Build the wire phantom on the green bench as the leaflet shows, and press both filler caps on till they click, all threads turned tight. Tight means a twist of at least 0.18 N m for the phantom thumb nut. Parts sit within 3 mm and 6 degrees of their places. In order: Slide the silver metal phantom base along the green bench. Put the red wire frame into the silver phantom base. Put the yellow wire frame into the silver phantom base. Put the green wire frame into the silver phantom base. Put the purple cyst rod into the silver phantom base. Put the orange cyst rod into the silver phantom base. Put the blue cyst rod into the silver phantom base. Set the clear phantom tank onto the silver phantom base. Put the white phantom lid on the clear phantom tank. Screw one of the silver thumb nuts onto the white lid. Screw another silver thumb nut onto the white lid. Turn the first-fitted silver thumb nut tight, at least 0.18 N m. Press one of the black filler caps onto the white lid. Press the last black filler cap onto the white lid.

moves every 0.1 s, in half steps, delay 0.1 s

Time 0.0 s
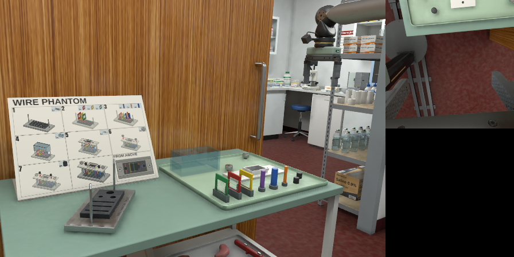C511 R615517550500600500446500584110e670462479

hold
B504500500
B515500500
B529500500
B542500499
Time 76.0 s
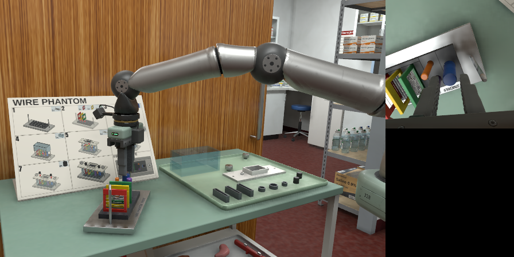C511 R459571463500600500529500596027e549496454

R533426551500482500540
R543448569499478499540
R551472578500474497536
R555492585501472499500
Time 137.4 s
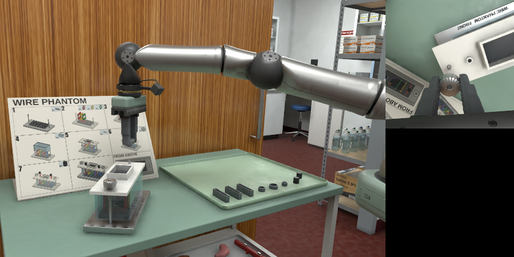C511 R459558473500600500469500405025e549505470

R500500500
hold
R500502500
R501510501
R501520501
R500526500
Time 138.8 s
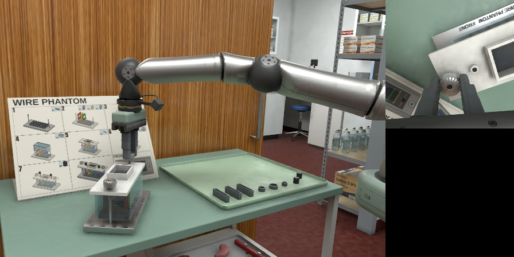C511 R459568473500600500468500405025e550507473

hold
hold
R500504500
R500506500
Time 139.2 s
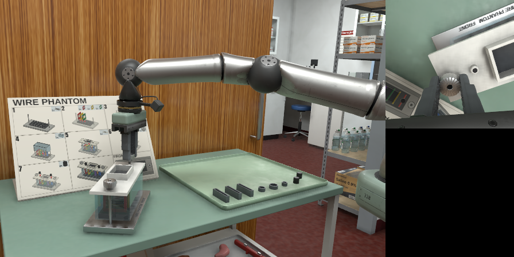C511 R459569473500600500468500405025e550507473

R500506500
R500504500500504500500
R500502500500524500500
R500502500500548500500
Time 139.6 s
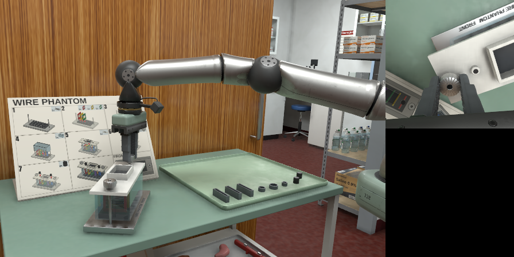C511 R459570473500600500465500406025e550508473

R500502500500574500500e499502501
R500502500501594499500
R500502500500602500500
R500502500500604500500
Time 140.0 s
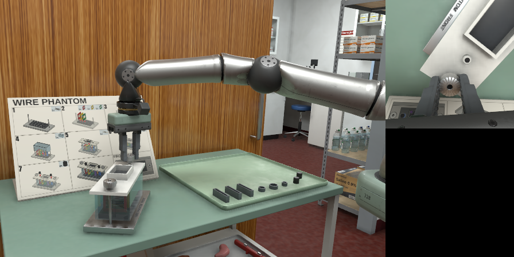C511 R459570473500600500417500444025e550507473

R501502501500604500500
R501502501500604500500
R501502501499604499500
R501502501499604499500e497504497
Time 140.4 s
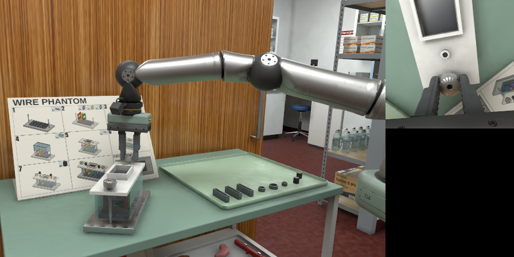C511 R459570473499600500402499520025e550506472

R503502500501604499500
R503502500501604499500
R503502500499604499500
R503502500499604499500
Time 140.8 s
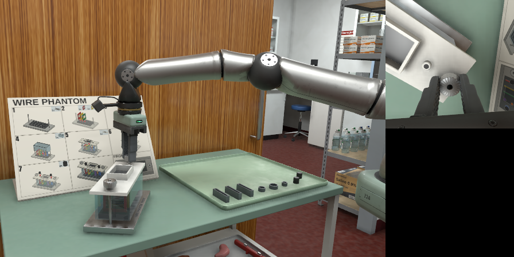C511 R459570473499600500455500589025e550505470

R503502500499604499500
R504502499499604499500
R504502499499604499500e500496500
R504502499499604499500
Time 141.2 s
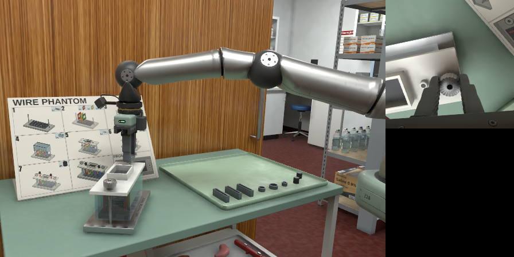C511 R459570473499600500524500597025e549504469

R504502499499604499500
R503502497499604499500
R503502497499604499500
R503502497499604499500
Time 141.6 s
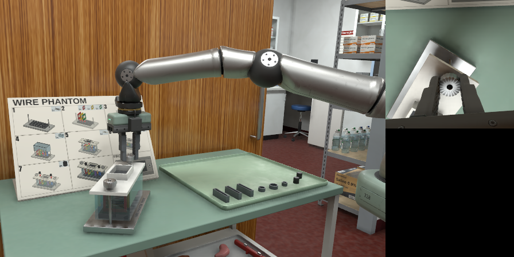C511 R459570473500600500591500541025e549503467

R503502497499604499500e501500499
R503502497500602500500
R502502496500602500500
R502502496499604499500
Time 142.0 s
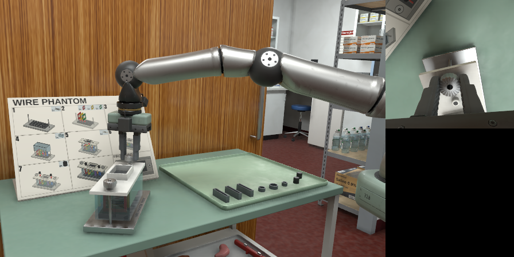C511 R459570473500600500596500473025e549502467

R500502497500604500500
R500502497500600500500
R500502497499584501500
R500502497500562500500
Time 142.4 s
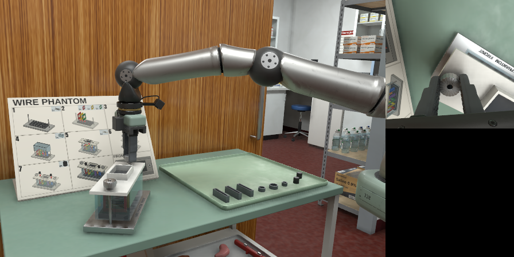C511 R459570473500600500550500413025e549502464

R500502497500534500500
hold
hold
R499502499500474500510
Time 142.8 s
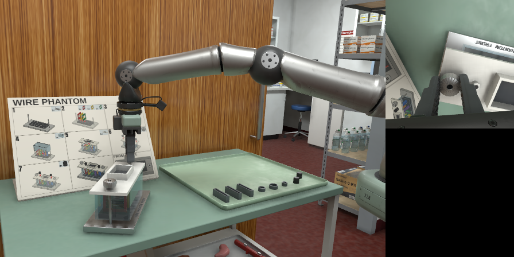C511 R459570473500600500530500404025e549501464

R499502499500446500500
R500500500500422500500e502504514
R501500501500404500500
R500500500500398500500
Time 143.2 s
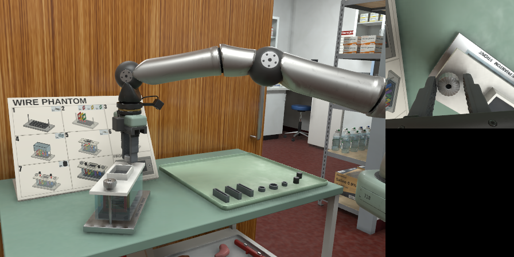C511 R459570473500600500569500428035e549502465

R499500499500396500500
R500500500500396500500
R500500500499396499500
R500498500500396500500
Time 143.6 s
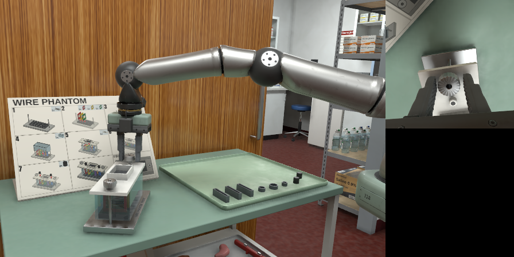C511 R459570473500600500599500510035e549503467

R500500500500396500500
R501498501500396500500
R500502500500396500500
R500500500500396500500
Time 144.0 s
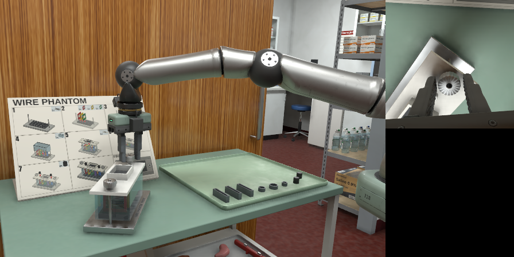C511 R459570473500600500561500579035e550503468

R500500500500396500500e499510511
R500500500500396500500
R501500501500396500500
R500500500500396500500
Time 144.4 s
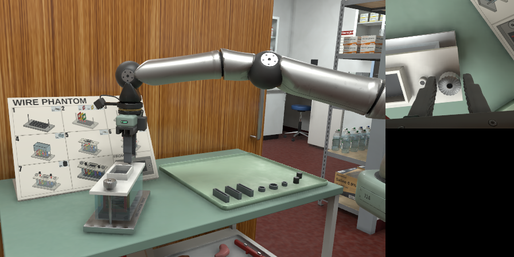C511 R459570473500600500496500600035e550504470

R499500499500396500500
R500500500500396500500
R500500500500394500500
R500500500501396501500
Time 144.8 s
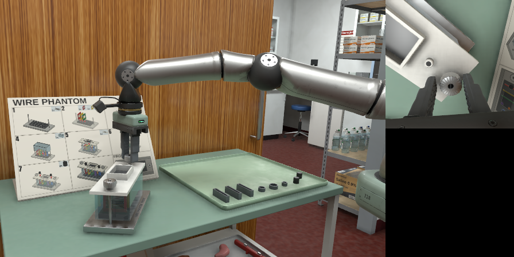C511 R459570473500600500418500558035e550506471

R500500500500396500500
R500500500500396500500e500510508
R499502499500396500500
R500500503500396500500
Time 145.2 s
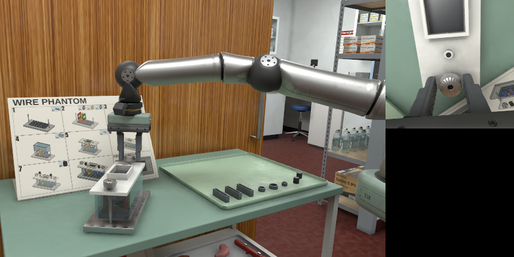C511 R459570473500600500402500481035e550507472

R500500500500396500500
R499500499500396500500
R500500500501400501500
R500500500500416500500
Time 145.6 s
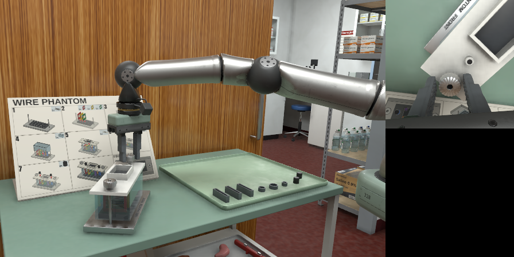C511 R459570473500600500445500417035e550507473

R500500500500442500465
R500502500500490500500
R500500500499540501500e501500504
R500500500500576500500
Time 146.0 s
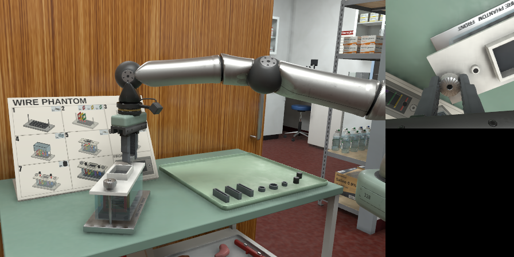C511 R459570473500600500454500411025e550508473

R500500500500596500500
R500500500500604500500
R500500500500604500500
R501500499500604500500e501496501
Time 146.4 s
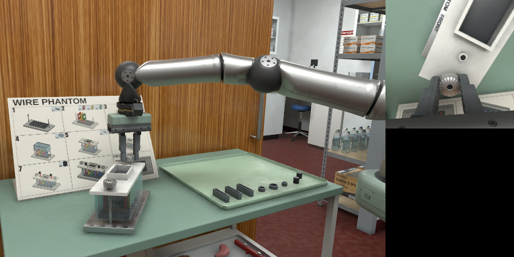C511 R459570473500600500409500459025e550507472

R501500499500604500500
R503500500500604500500
R503500500500604500500
R503500500500606500500
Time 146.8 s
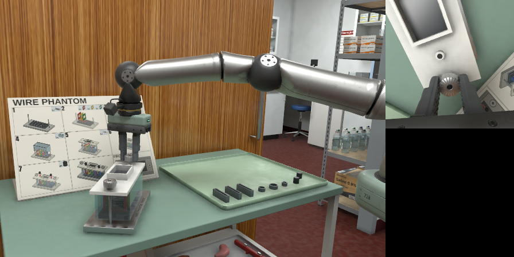C511 R459570473500600500407500538025e550506471

R503500500500606500500
R503500500500604500500e499500501
R503500500500604500500
R503500500500604500500
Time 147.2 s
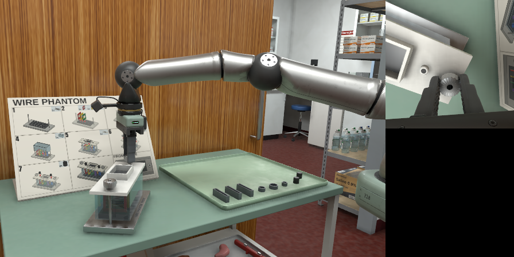C511 R459570473500600500473500596025e550505470

R503500500499604499500
R503500500499604499500
R503500497500604500500
R503500497500606500500
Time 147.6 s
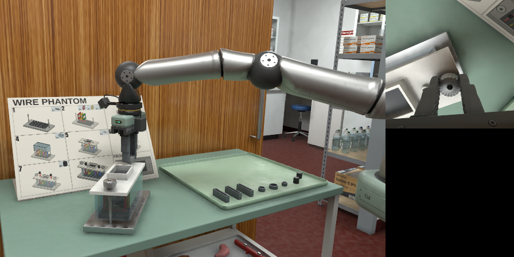C511 R459570473500600500542500591025e549505469

R503500497499606499500
R503500497499604499500
R503500497500604500500
R501500499500604500500e500498500
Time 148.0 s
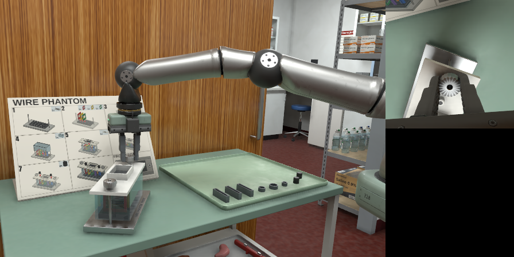C511 R459570473500600500595500532025e549503467

R501500499500604500500
R501500499499604501500
R501500499499604501500
R501500499500606500500
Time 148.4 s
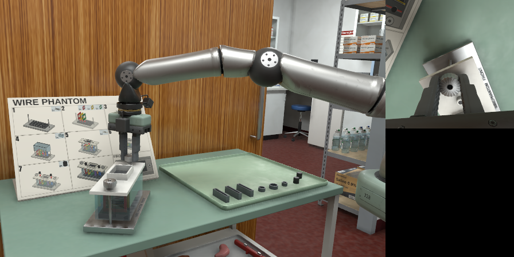C511 R459570473500600500584500445025e549502466

R501500499500602500500
R501500499500584500500
R501500499500562500500
R501498499500534500500
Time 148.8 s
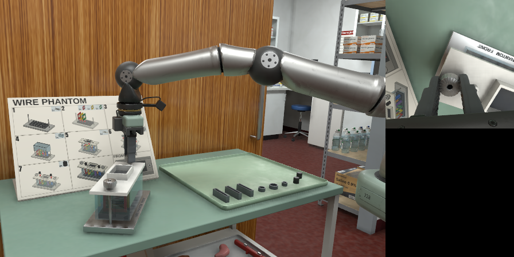C511 R459570473500600500538500408025e549502464

hold
hold
R501498499500476500510
R501498499500448500500
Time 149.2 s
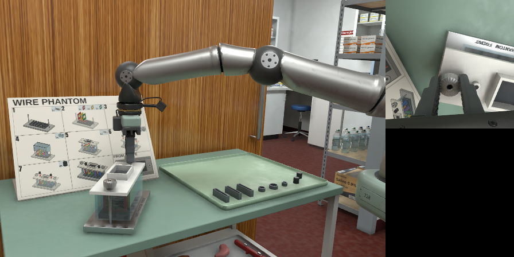C511 R459570473500600500536500407025e549501464

R501498499500420500500
R499500499500402500500e501508513
R499502501500396500500
R500500503500396500500
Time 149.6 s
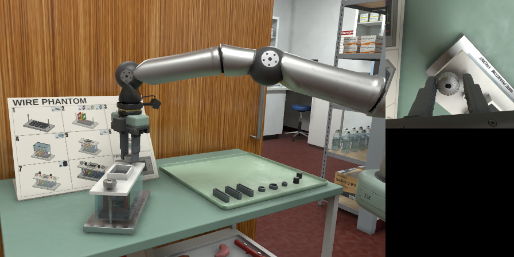C511 R459570472500600500582500443035e549502465

R500500500500396500500
R501500499500396500500
R500500500500396500500
R500498500500396500500
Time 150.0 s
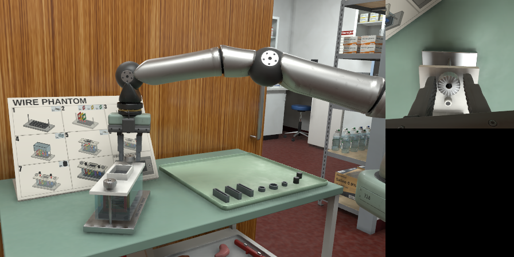C511 R459570473499600500598501519035e550502467

R500502500501396499500
R500500500501394499500
R500500500500394500500
R500500500500396500500e501508513
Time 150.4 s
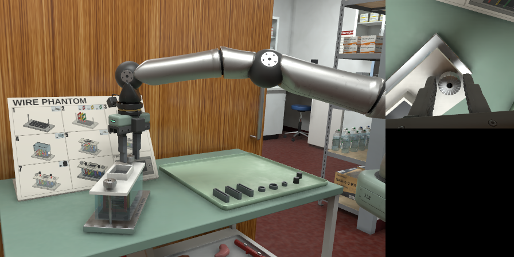C511 R459570473500600500553500585035e549503468

R500500500500396500500
R500500500500396500500
R500500500500396500500
R500500500500396500500
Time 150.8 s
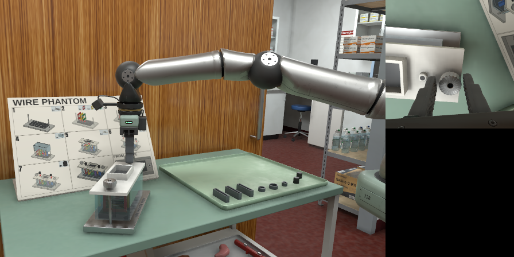C511 R459570473500600500476500597035e550504470

R500500500500396500500
R500498500500396500500
R500500500500396500500
R500500500500396500500
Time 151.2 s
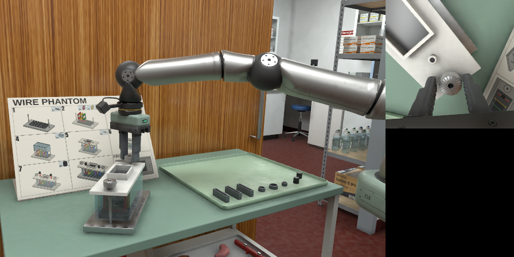C511 R459570473500600499413500549035e550505471

R500500500501396499500
R500500500500396500500e501508507
R500502500500396500500
R500500503501394501500
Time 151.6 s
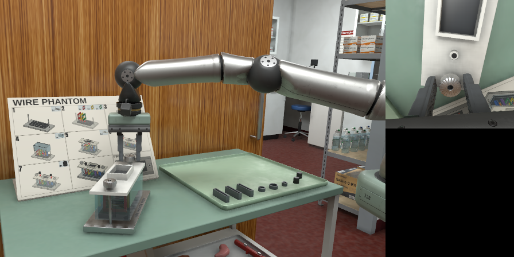C511 R459570473500600500404500472035e549507472

R499500499500394500500
R500498500500400500500
R500500500500416500500
R500500500500442500465
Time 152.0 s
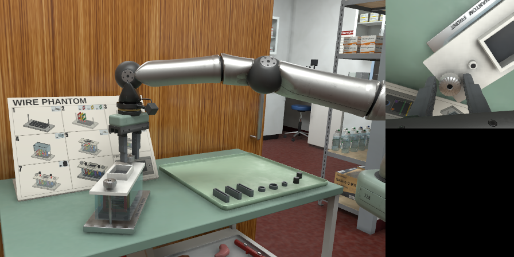C511 R459570473500600500452500412035e550508473

R499502499500492500500
R500500500500540500500e501504504
R500500500500574500500
R500500500500596500500
